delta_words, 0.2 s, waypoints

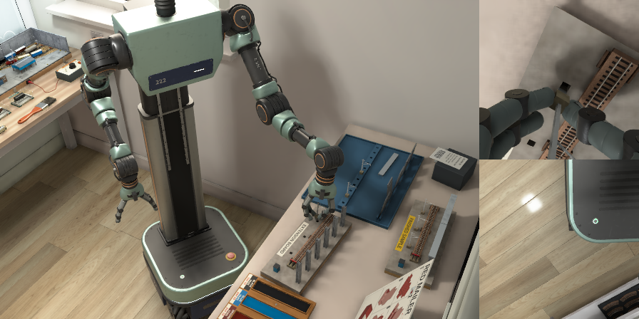R -455 1469 1468, 0 100 0, 89 0 46, 126, tips 0 -75 146, 12 74 147, -12 74 147. L 207 1301 1261, -11 99 -8, 97 9 -21, 9, tips 0 11 145, 12 -11 144, -12 -20 147. Base. Camera 2139, -3 64 77, 100 4 0

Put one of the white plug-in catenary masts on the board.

R right 0 L right 1 down 2 ccw 2 close 9t500496498i500505498m500500500
